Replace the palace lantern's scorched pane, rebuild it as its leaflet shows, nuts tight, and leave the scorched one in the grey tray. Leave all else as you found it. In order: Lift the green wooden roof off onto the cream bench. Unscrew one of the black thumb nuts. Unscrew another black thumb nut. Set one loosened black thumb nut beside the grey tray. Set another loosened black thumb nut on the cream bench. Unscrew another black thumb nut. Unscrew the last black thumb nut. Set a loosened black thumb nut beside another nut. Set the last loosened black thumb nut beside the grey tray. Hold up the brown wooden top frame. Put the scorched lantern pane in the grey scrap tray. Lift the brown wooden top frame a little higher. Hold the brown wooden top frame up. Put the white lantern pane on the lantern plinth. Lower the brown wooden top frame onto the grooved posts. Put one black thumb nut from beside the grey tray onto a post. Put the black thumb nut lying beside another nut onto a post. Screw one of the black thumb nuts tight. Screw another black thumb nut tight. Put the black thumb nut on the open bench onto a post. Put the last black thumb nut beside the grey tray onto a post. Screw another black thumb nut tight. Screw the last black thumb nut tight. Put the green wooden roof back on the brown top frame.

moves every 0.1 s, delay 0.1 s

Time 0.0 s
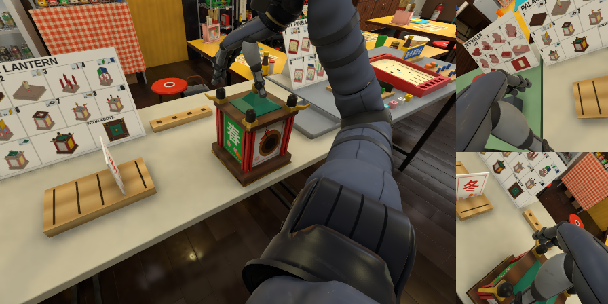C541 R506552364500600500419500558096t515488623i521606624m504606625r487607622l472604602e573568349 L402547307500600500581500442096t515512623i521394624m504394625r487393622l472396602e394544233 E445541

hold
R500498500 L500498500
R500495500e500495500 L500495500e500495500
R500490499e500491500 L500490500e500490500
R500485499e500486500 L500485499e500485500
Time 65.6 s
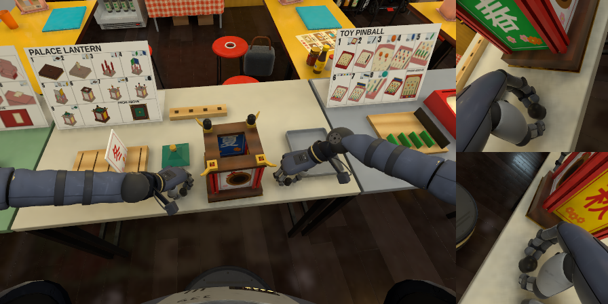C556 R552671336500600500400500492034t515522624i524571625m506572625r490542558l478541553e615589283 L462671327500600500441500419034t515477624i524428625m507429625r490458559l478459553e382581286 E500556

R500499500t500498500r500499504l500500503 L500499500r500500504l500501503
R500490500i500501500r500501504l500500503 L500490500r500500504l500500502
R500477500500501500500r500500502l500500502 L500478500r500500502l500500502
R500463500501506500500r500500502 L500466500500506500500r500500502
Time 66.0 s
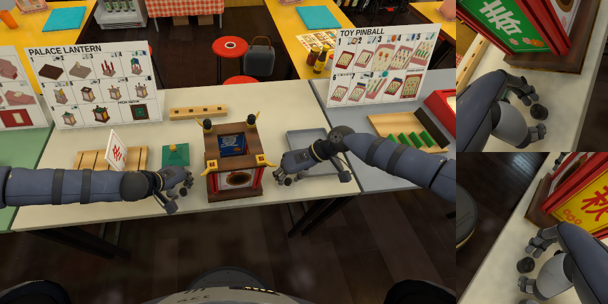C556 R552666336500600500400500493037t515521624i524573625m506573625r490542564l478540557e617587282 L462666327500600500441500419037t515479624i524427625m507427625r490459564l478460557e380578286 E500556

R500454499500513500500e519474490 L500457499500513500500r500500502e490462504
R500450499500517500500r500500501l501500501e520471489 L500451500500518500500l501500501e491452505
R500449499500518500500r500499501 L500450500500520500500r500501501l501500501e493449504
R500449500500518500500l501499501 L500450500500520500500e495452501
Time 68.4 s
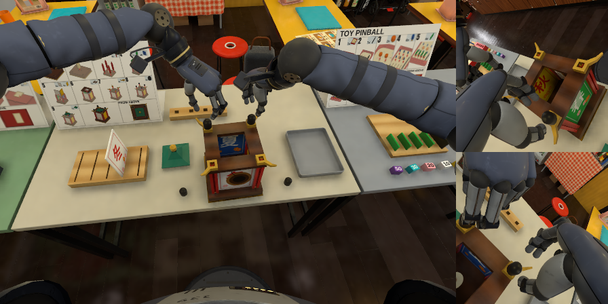C556 R518609361500600500465500594038t515521624i524573625m506573625r490540566l479539559e601569306 L485609357500600500410500543037t515479624i524427625m507427625r490460566l478460559e411549316 E500556

R499517501500517500500e491507504 L500517500500517500500
R499518500500521500500e486508506 L500517500500522500500
R499517500500524500500e482511507 L500516499500524500500
R500515500500525500500e481511507 L500515499500524500500
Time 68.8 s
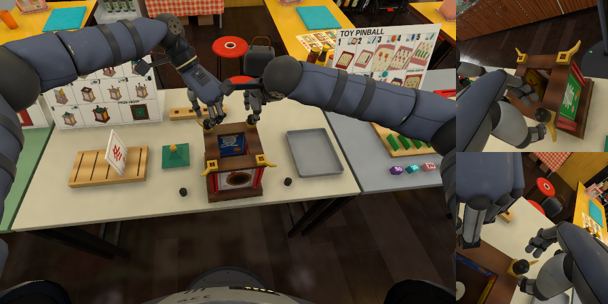C556 R518617362500600500495500600038t515521624i524573625m506573625r490540566l479539559e595573308 L485617357500600500427500569037t515479624i524427625m507427625r490460566l478460559e420555319 E500556

R500512500500522500500 L500512500500521501500
R500509499500517500500t500504500i500496500m500495500 L500509500500517501500t500496500i500504500m500504500
R500505499t500511500i500489500m500488500 L500505500500509500500t500489500i500512500m500511500
Rt500511500i500489500m500488500 Lt500489500m500511500
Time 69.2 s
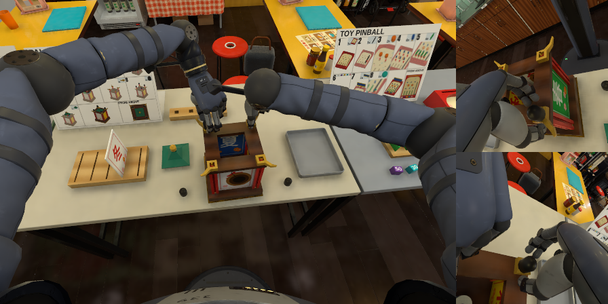C556 R518621361499600500520500598030t515524624i524569625m506568626r490540566l479539559e590577310 L485621357501600500447500585029t515475624i524431625m507431625r490460566l478460559e428558320 E500556

Rt500510500m500494499 Lt500495500i500505500m500504500
Rt500499500i499500500 Lt500496499i499501499m499501499
Rt501505498i499497499m500497498r500500499 Lt501489497i499503499m499503498r500500497l501500498
Rt501511496i499494498m500493497r500500497l500500498 Lt502484495i498506498m499506497
R500500500500496500500t502516495i499491497m500491497l501500497 L501499500500496500500i499506498l501500497
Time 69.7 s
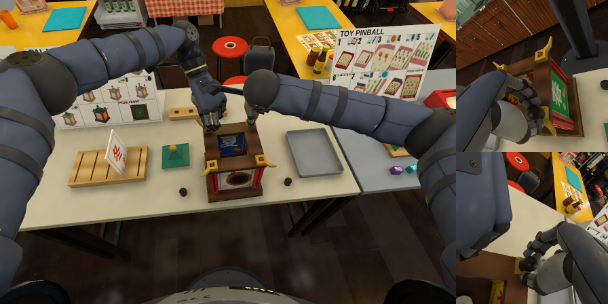C556 R518621361500600500520500598019t515529624i524564625m506563625r490540565l479539559e590577310 L485621357500600500446500584019t515470624i524437625m506436625r490460564l479460558e428558320 E500556

R500499500500477500500r500500497 L501499499500477500500t501485495i499508497m500508497r500500497e478496496
R500499499500457500500r500500497l501501497 L500500499500456500500l501500498
R499499498500448500500t501515495 L500499499500447500500r500500497l500500498e450491484
R499500498500447500500r500500497l500500498e526475491 L500499499500448499500m500507498r500500497l500500498
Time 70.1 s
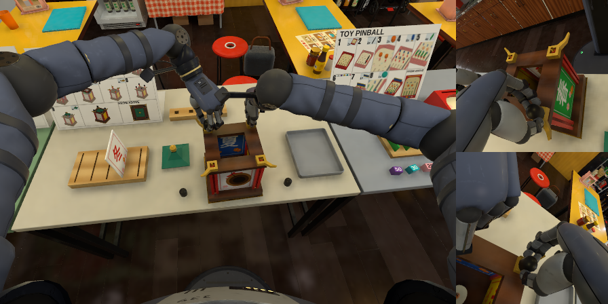C556 R518622361501600499476501597017t516530624i524563625m506561625r490540562l479539556e600573305 L485622357499600500415499552017t515469624i524438625m506437624r490460561l479460556e413556316 E500556

R500500499500453501500r500501497l500500498e517465498 L500499500501455499500e466482484
R501500500500461501500e507468502 L500499500501461499500r500499497l500499498
R501499500500466501500t499515496r500501497l500501498 L500499500500465499500
R501499500500473501500e498496502 L500499500500472499500
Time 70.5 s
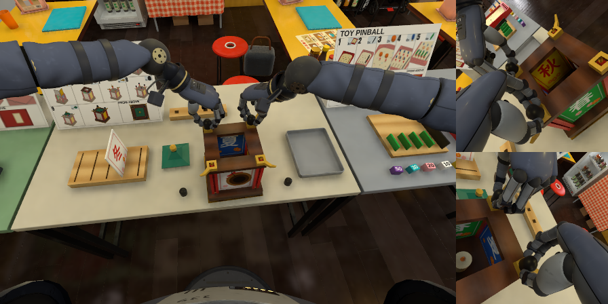C556 R518621361501600500420501561017t516531624i524563625m506561625r490541559l479540553e604561305 L485621357499600500401499489017t515469624i524438624m506437625r490460558l478460553e402546311 E500556

R500499500500479501500 L500499500500479500500i498507498r500499499l500499498
R500499500500483500500r500501499l500501499 L500499500500483500500
R500500500500483500500 L500499500500484500500e512469500
R499499500500483500500 L501499499500484500500r500499499e524460502
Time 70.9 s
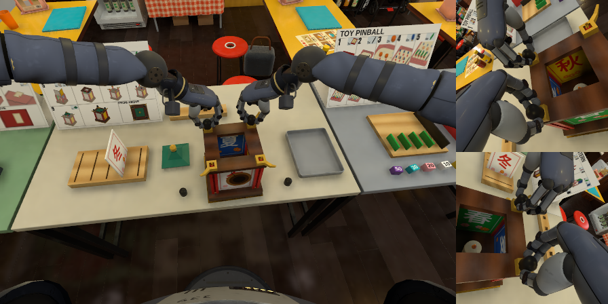C556 R518621362500600500406500533017t516531624i524563625m506562625r490541557l478541552e602563307 L485621357500600500409500458017t515469624i523437625m506437625r490459557l478459551e405534310 E500556

R500499499500484500500t499515495r499501499l500501499 L501499500500483500500
R500499499500485500500 L500499499500484500500e540456500
R500499500500487500500 L499499499499487500500e526474499
R500500500500489500500 L500500499499489500500e501499500
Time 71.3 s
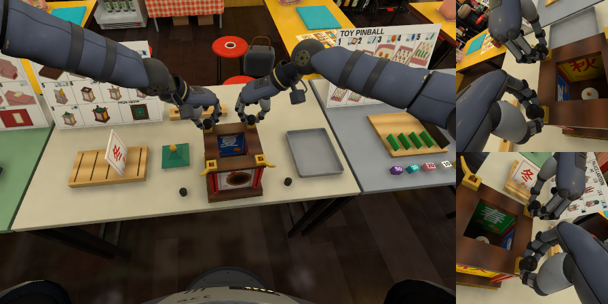C556 R517621362500600500400500509017t515531624i524563625m506562625r490542556l478542551e598565308 L485621357500600500422500438017t515469624i523437625m506437625r490458556l478458551e418518310 E500556

R499499500500490500500 L500499500500489500500
R499499500500490500500 L498499500500489500500
R500500500500490500500 L500499500500489500500
R501499499500490500500 L502499500500490500500
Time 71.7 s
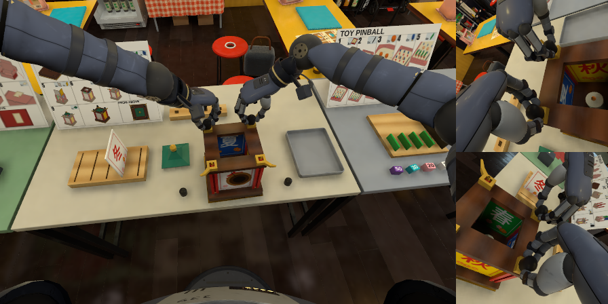C556 R518621362500600500400500493017t515531624i524563625m506562625r490542556l478542551e596567310 L485621357500600500433500426017t514469624i523437625m506437625r490458556l478458551e412524310 E500556

R501499499500489500500 L501499500500490500500
R500500499500490500500 L500499500500490500500
R499500499500490500500 L499499499500490500500
R500499499500487499500 L500499499500486500500
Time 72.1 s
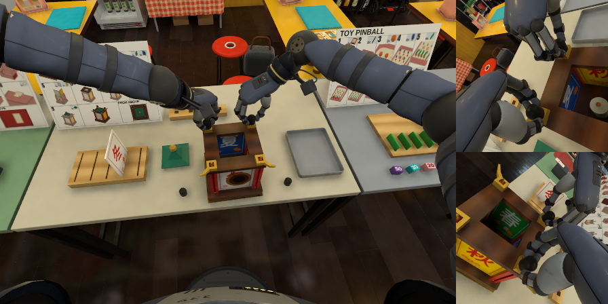C556 R518621362499600500402499479017t515531624i524563625m506562625r490542556l478542551e592567311 L485621357500600500444500417017t514469624i523437625m506437625r490458556l478458551e410527311 E500556

R501500500500471499500e471495514 L500500500500471500500
R500500501500455499500 L500500500500455500500e522510512
R499500501500448500500 L500500500500448500500
R500500500500450500500t499511497i499494499m500495498r500501500 L500500500500450501500t502489497i499506499m500506498r500499500e537505514
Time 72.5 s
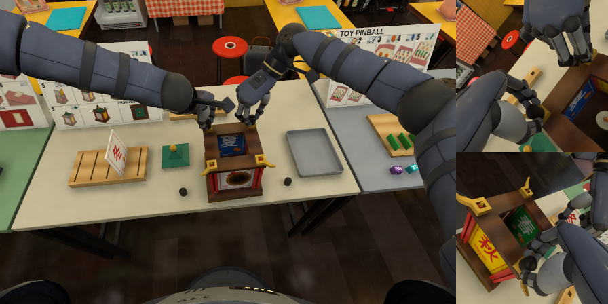C556 R518621362500600501426500432017t515531624i524563625m506562625r490542556l478542551e574566318 L485621357501600500494500400017t514469624i523437625m506437625r490458556l478458551e417532315 E500556

R500499499500468499500t500504499i500498499m500498499r500501500 L500499499500468501500t501496499i500502499m500502499
R501499499500491499500t500499500i500501500m500501500r500499500 L501499499500491501500t500501500i500499500m500499500r500501500
R501500499500520499500t500498500i500502500m500502500r500499500 L501500499500520501500t500502500i500498500m500498500r500501500
R500500500500543499500t500497500i500503500m500503500 L500500499500543501500t500503500i500497500m500497500e469494489
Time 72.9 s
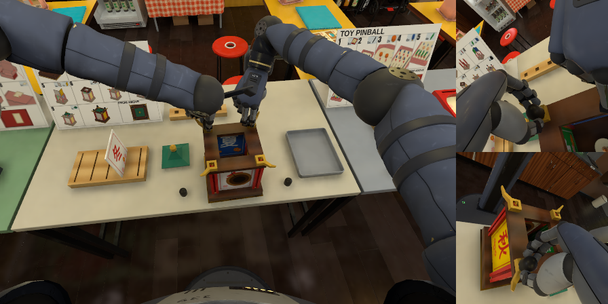C556 R517621362499600500452500412020t515529624i524564625m506563625r490542556l478542551e569565319 L485621357500600500526500404020t515471624i524436625m506436625r490458556l478458551e421533317 E500556

R501500500500552499500t500496500i500504500m500504500e557504485 L500499498500552500500t499504500i500496500m500495500e458502485
R501500499500552500500t500492500i500508500m500509500r500499502l501498503 L500499498500552500500t500507500i500493500m500493500r500500503l500501504
R500499499500540501500t500494500i500506500r500499506l500499503 L499500499500541500500r500501504l500501503
R500499499500527502500m500505500l501498506 L499500500500527499500i500496500r500501507l501502506
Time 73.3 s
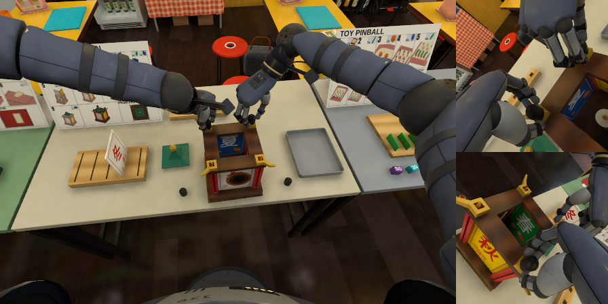C556 R518621362501600500406501467032t515523624i524570625m506570625r490541557l478541552e590567313 L485621357499600500455500411031t514476624i524430625m506429625r490458558l478459553e408532311 E500556

R500500500500521501500l500499503e519496491 L500500500500521499500i500498500l500500503
R500500500500520501500r500500502l500500502 L500500500500520500500r500501504l500500503
R500499500501519500500r500500502l501499503 L500500500500519500500r500500502l500500502
R500500499500518500500r500500502l501499503e513490494 L499500500500518500500r500500502l501501503e503493499
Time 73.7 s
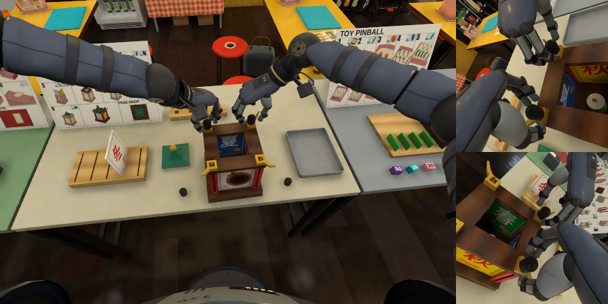C556 R518621362500600500400500500037t515521624i524572625m506573625r490541562l478540556e598565309 L485621357499600500428499430036t515479624i524427625m506428625r490460564l478460557e410526310 E500556

R500500500500518500500r500500502 L500499501500518500500e490512499
R500500500500518500500r500500502l500500501 L500500501500518500500
R499500500500518500500l500500501 L499500500500518499500e477539498
R499500500500518500500 L499500500500518499500
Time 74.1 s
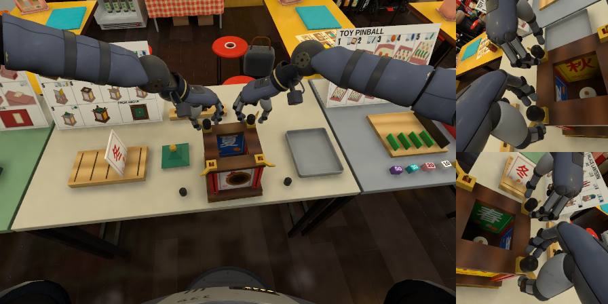C556 R518621362500600500404500527037t515521624i524572625m506573625r490541565l479539559e602561307 L485621357499600500412500452036t515479624i524427625m506428625r490460566l479461560e403536310 E500556

R500500500500518500500r500500501 L498500500500518500500e489535499
R500499499500519500500 L500500499500519501500e494534500
R500499499500524500500e503495498 L500500500500525500500e498538502
R500500499500530500500e503509497 L501500500500531500500e508540504
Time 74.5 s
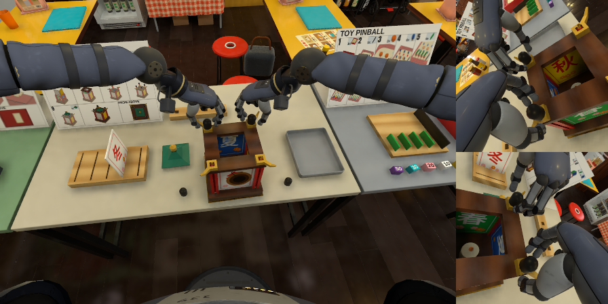C556 R518621362500600500416500554037t515521624i524572625m506573625r490541566l479539560e603558306 L485621357499600500402499480036t515479624i524427625m506428625r490460566l479461560e400552310 E500556

R500501500500533500500e500523497 L500501500500534500500
R499500501500540500500e492537499 L500501500500540500500
R500500501500550500500t500502500i500498500m500497500e480540504 L500500500500549500500t500499500i500501500m500502500
R501500501501555500500t500503500i499499500m500498500 L501500500500554500500t500498500m500501500
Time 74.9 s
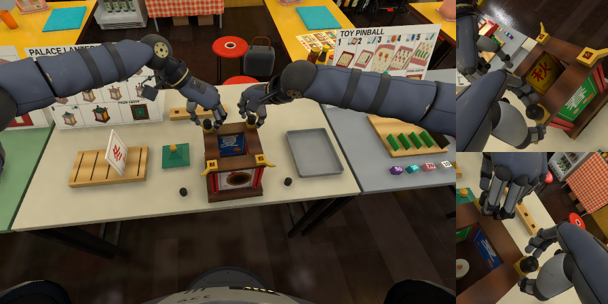C556 R518621362500600499459501591037t515521624i524572625m506573625r490541566l479539560e600571306 L485621357500600500407500537036t515479624i524427625m506428625r490460566l479461560e412561315 E500556

R500500500501554499500t500501500 L501500500500553501500t500500501
R500499499500536499500t500508500i500492500m500491500 L501500500501535501500t500492500i500508500m500508500
Rt500510500i500489500m500489500 L500499500501513501500t500489500i500511500m500511500
Rt500510500i500490500m500495500 L499499500t500489500i500511500m500510500
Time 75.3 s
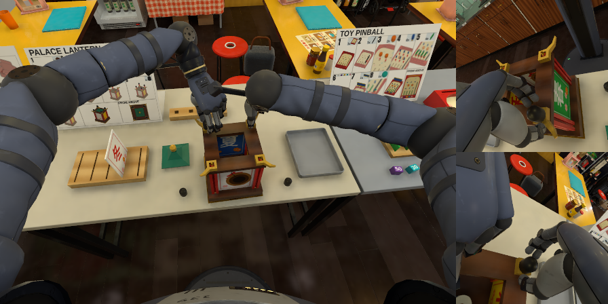C556 R518621362499600500521500598027t515526624i524568625m506567626r490541566l479539560e590576310 L485621357501600500447501585028t515475624i524432625m506432625r490460566l479461560e427563319 E500556

R499500499t500498500i500495500m500495500 L500499500t501496499i500501499m500501499
Rt501504499i499499499m500497499 Lt501491497i499501499m500502498r500500498l500500498
R500500500500498500500t502511497i499496498m500494497r500500497l501501498 L500500500500498500500t502485495i499503498m500505497r500500497
R500500500500480500500t502519494i499494497m499493496 L500500500500481500500t501490497i499503499m500504498l501500497
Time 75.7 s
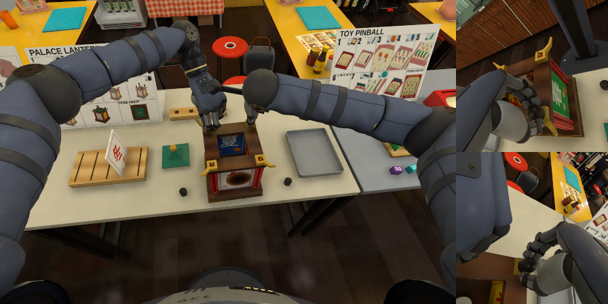C556 R518621362500600500520500598020t515527624i524563625m506561626r490541566l479539560e590576310 L485621357500600500447500585019t515469624i524436625m506436625r490460565l479461559e427562320 E500556

R500500499500459500500i499493498r500500497l501500497e529489488 L500499500500459500500i499505499m500506498r500500497l501499497
R500500498500449500500i499491498m500493498r500500497l500500497 L500499499500448500500t501490497i499506499m499507498r500500497e449499483
R499500498500446500500t500515496e527478489 L500499499500446499500t501488497i499507499l500500498
R500500499500452501500r500500497l500500498e517468496 L500499499500453499500t501485496i499507498m499507497r500500497l500500498
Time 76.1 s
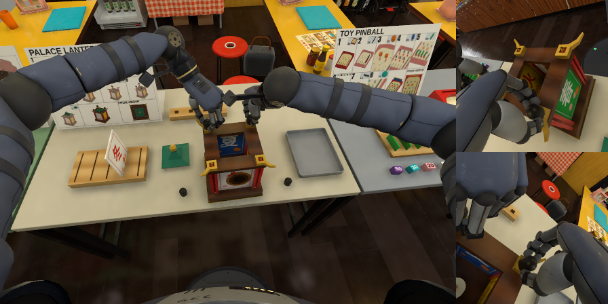C556 R518621362501600500460501592017t516531624i524564625m506561625r490541562l479539556e602569305 L485621357499600500408499538018t515469624i523437625m506437625r491460561l479460555e408562313 E500556

R500500500499460501500m500492497r500500497l501501498e507466501 L499499500500460499500l500500498e471483487
R501500501499464501500 L500499500501464499500t502486496m500507498r499499497l500499498
R501500501500467501500m499493497r500501497l500501498e498497502 L500499500501467500500t502488497i500505499m500506498l500499498e487476494
R501500500500469501500 L500499500500469500500
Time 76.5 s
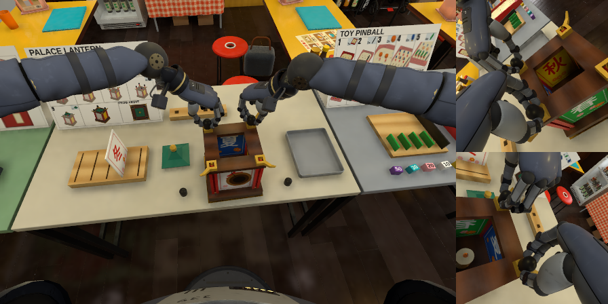C556 R518621362500600499415501552017t515530624i524563625m507561625r490541559l479540554e603561306 L485621357500600500402500478017t514469624i523437625m506437625r490459558l479460553e399553309 E500556

R500500500500470500500 L501499499499470499500t502490497r500499498l500499498
R500500500500469500500t501516495r500501498l500501498 L501499499499470499500e497496498
R500500500500467500500 L500500499500468500500r500499499
R499500500500466500500 L500500500500466500500t502488497r500498500
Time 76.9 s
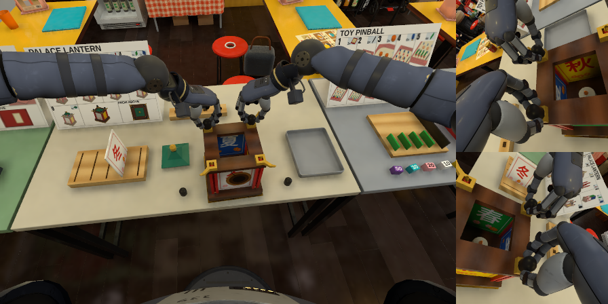C556 R518621362500600500400500508017t515530624i524563625m506561625r490542556l478541552e597565309 L485621357500600499422499437017t514469624i524437625m506437625r490458556l478458551e397550308 E500556

R500500499500464500500 L500499501500464500500t503486496i498506498m500507497
R501500500500458500500e463500517 L500499501500457500500t503484495i498507498m500508497e511546503
R500500500501452500500 L501499500500451501500
R499500500501448499500 L499500500500447500500i499508497m500509497
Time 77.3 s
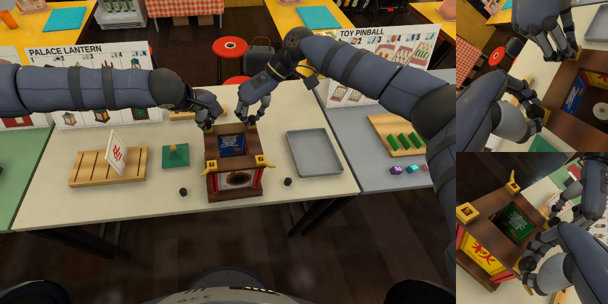C556 R518621362499600500414499450017t515530624i524563625m506561625r490542556l478542551e581566316 L485621357501600499472499404017t514469624i523437625m506437625r490457556l478458551e402563310 E500556

R500500500500449499500 L500499501501449501500e542509519
R500500500500467499500 L500499500500466501500
R500500500500488499500 L500499499500487501500
Lt502486496i499506498m500507497
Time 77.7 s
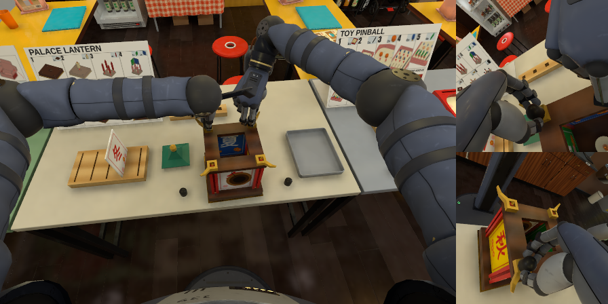C556 R517621361499600499457499410017t515530624i524563625m506561625r490542556l478542551e564565320 L485621357501600500532500405017t515469624i524438625m506437625r490457556l478458551e414566315 E500556

R501500499 Lt502489497i499505499m500506498
L500499500
hold
R501500500
L500499500
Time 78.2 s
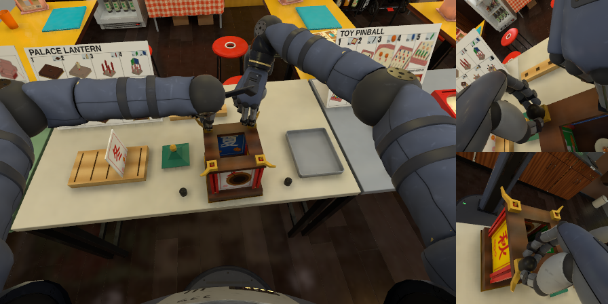C556 R518621362500600499457499410017t515530624i524563625m506561625r490542556l478542551e564565320 L485621357500600500532500405017t515469624i524437625m506437625r490457556l478458551e414566315 E500556

R501500500
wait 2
R501500500501499500500t501509498i499495499m500497499r500501500 L500499500500499500500t500494499i499503499m500503499
R501500500501502500500t500501500i500499500m500499500r500501500 L500499500500502500500t500499500i500501500m500501500
R501501500500521500500t500499500i500501500m500501500r500499500e525502495 L500499500500522500500t500501500i500499500m500499500
R500501500500543500500t500497500i500503500m500502500r500499500 L500500499500543500500t500502500i500497500m500497500
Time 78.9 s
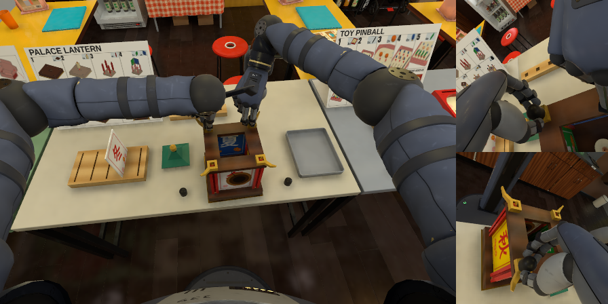C556 R518621362500600500452500412019t515529624i524564626m506561625r490543556l478542551e569565319 L485621357500600500526500403019t515471625i524437625m506437626r490457556l478458551e411565314 E500556

R500500499500553500500t501497500i500504500m500504500e559505484 L500499498500553500500t500503500i500496500m500496500e461489482
R500499499500554501500t501493500i500507500m500509500r500500502l500499501 L500499498500554500500t500507500i500493500m500492500r500501502l500501501e467485483
R500499499500547501500i500507500m500511500r499501504l500499504 L500499499500547499500t500507500i500493500m500493500r500502503l500501503e478483488
R500499499500540501500m500507500r500499505l501498506 L500500500500540499500r500502507l501502506
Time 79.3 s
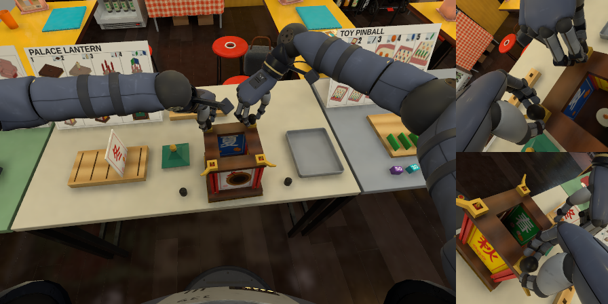C556 R518621362501600500405501470030t515524624i524569626m506568625r491542557l478541551e592566312 L485621357499600500452499412030t515476625i524431625m506431626r490457557l478459551e397559308 E500556

R499499500501537501500t500498500m501503500e529489486 L499500500500537499500r500501504
R499500500501536501500r500497504l500500502 L499500500500536499500r500500504l500501502
R500499500500535501500r500498503l500500502e518482491 L499499501500534499500r500500502l500500502
R500500499500534501500r500499503l500499502 L500500501500534500500
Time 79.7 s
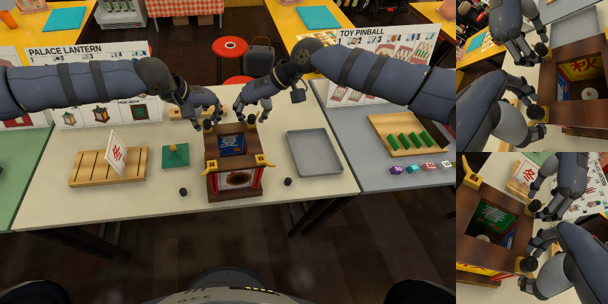C556 R518621362501600500404501526037t515521624i524573626m506573626r490540562l478540556e602560307 L485621357499600500413499451037t515479625i524427625m506427626r490459563l478461556e396557307 E500556

R500500499500533500500l501499503 L501500500500534500500r500500502l501501502e511527504
R500500499499533500500e504503497 L502500500500534499500l500500502e515534504
R499499500500533500500r500501501e501522497 L500501500500533499500r500501501l500500502
R500501500500538500500e495536498 L500500500500538500500r500501501
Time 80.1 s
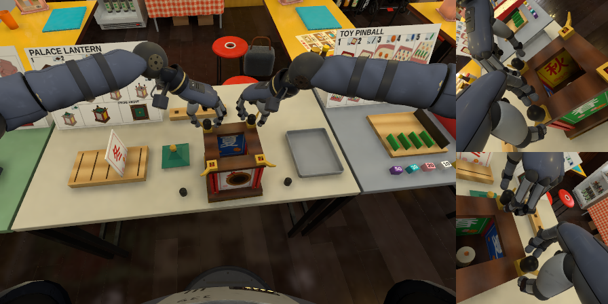C556 R518621361500600499428501570038t515521624i524573626m507573626r490539565l479539559e604561306 L485621357500600500400500501037t515479625i524427625m506427626r490459565l479461559e403568310 E500556

R500500501501547500500r500501501e485541502 L500500500500547501500
R501500501501554500500t500502500i499497500m500498500 L501500501500553501500t500497500i500501500m500502500
R500499501500556500500t501507499i499495499m500496499r500501499l500500499 L500500501500554501500t500493499i500503500m500504499r500500499l501500499
R500499501500542499500t500507500i500491500m500492500r499500500l500501500 L500500500500542500500t500492500i500508500m500508500r500500501l501500500
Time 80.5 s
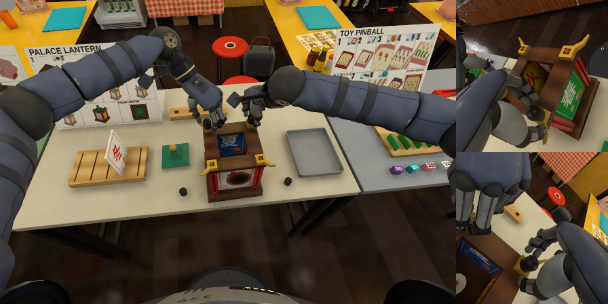C556 R518621362499600500483500598037t515521624i524572626m507573625r491540566l479539560e598572307 L485621357500600500419500559037t515479625i524427625m506428626r490460566l478461560e417568316 E500556

R499500499500520499500t500511500i500489500m500488500l500501500 L500500500500520501500t500489500i500512500m500511500
Rt500501500i500499500m500499500r500500501l500500501 Lt500498500i500501500m500501500r500500501
R500500499500500499500t501507499i499497499m500497499r500500499l500500498 L500499499501500501500t500495498i499501499m500501498r500500498l500500498
Rt501511497i499495498m499497498r500500497 Lt501490496i499501498m500502497r500500497
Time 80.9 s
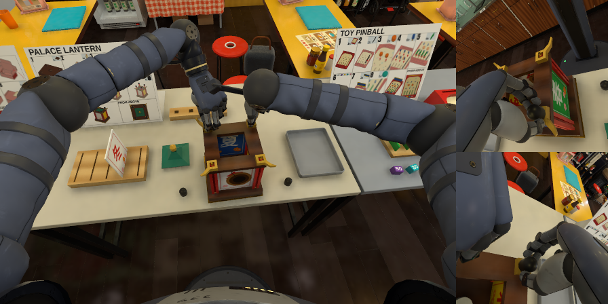C556 R518621362499600500521500598022t515528624i524564626m507565625r490540566l479539560e590575311 L485621357500600499447501585022t515471625i524435626m506435625r490460566l479461560e428567319 E500556

R500500500500499500500l501500497 L500500500500499500500i499504499l501500497
R500499500500486500500t500507498r500500497l501501497 L500500500500486500500t501490498i500505499m500505499r500500497l501500497
R500500499499465500500r500500497 L500499500500465500500t500492498r500500497
R501500499499451500500t500508498l500500498e533488484 L500499500500451500500l500500498e450504483
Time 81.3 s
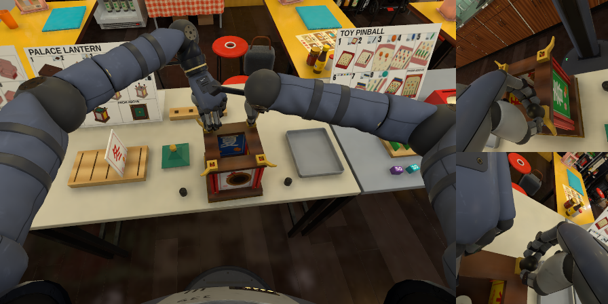C556 R518621361500600500512500599018t515531624i524564625m506564625r490540563l479540557e592575309 L485621357500600500440500580019t515469623i523435625m506435624r490460563l479461557e426568318 E500556

R500500499500446500500t500509498i499494499m500496499r500500497l500500498e530479487 L500500499500446500500t501490498i499505499m500506499r500500497l500500498
R500500499500450500500t500511497i499493498l500500498e520470494 L500500499500450499500l500500498
R501500499500458501500r500501497l500501498e511467499 L500499500501458499500
R501500501500463501500l500501498e503475502 L500500500501463499500t503489497m499506498r499499498l500499498
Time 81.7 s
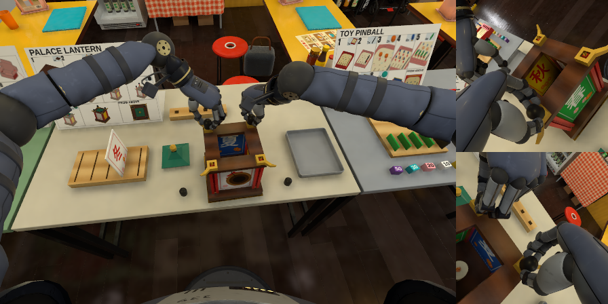C556 R518621361501600500435501576018t515531624i523563625m506563625r490540559l478540554e604562306 L485621357499600500400499509018t514469624i524436625m507436625r491460559l479461554e402568310 E500556

R502500501500465501500t501511497r500501498l500501498 L500500500500465499500
R501500500499465501500r500501499 L500500499500465499500
R501500500499464501500 L501500499500465500500i499505499r500499498l500499499e491498494
R500500500500463501500 L501500500499464500500
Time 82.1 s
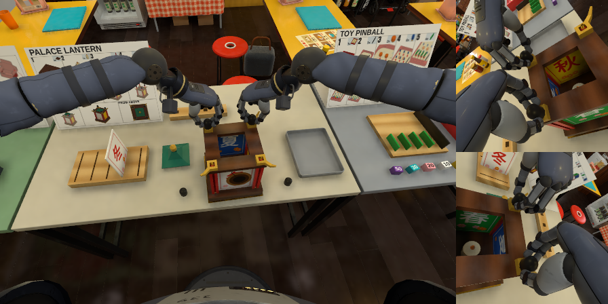C556 R518621362501600500405501531018t515531624i523563625m506563625r490541557l478541551e601563307 L485621357500600500410500456018t515469624i524436625m506436625r490459558l479460552e396565306 E500556

R500500500500462500500r500501499 L500500500500462500500
R500500500500461500500 L500500500500461500500
R500500500500457500500e464502517 L500500500500457500500r500498499l500499499
R500500500500451500500 L501500501500451500500
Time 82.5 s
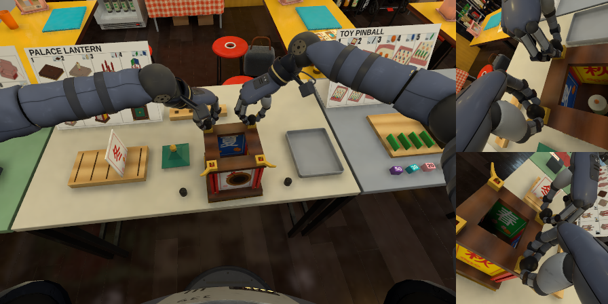C556 R518621361500600500404500473018t515531624i523563625m506563625r490542556l478542551e589566313 L485621357500600500449500414018t515469624i524436625m506436625r490459556l478459551e398568307 E500556

R500500501501447500500 L501500501500447500500
R499500501501446500500t500511497r499501500e439492516 L499500501500445500500e542510519
R499500500500460499500t500505499i500497499m500498499 L499500500500459501500t501495499i500502499m500503499
R500499500500481498500t500499500i500501500m500501500r500499500 L500500499500481502500t500501500i500499500m500499500
